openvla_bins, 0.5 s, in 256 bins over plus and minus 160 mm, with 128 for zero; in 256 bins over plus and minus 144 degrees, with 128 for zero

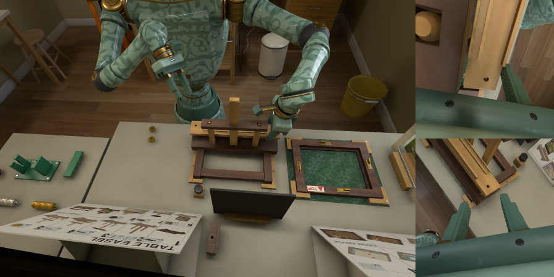R -84 -159 779, 44 87 22, -54 45 -71, 46. L 210 -31 770, -10 41 91, 10 -90 42, 52. Base. Camera 1584, -8 -58 -81

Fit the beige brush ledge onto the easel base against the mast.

128 128 128 128 128 128 107 128 129 131 128 128 128 96 128 128 128
